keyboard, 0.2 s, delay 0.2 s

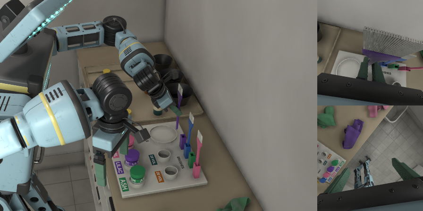R -77 753 805, 0 100 0, -37 0 -93, 110. L 117 1011 1389, 60 78 16, 26 0 -97, 11. Base. Camera 1194, 3 58 81, 100 -4 0

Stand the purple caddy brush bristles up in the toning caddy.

L> x4
